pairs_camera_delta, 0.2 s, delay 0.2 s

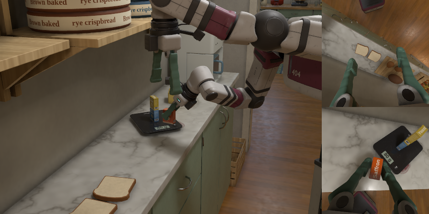R 28 26 1432, -55 61 58, 51 -31 80, 21. L 11 -57 924, 2 94 34, 41 31 -86, 100. Camera 1505, -2 -94 -34

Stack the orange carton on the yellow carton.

R: position x=-32 y=-68 z=+50 rotation rx=+1.5 ry=+14.8 rz=+5.7 grip=-3 | L: position x=+0 y=+0 z=+0
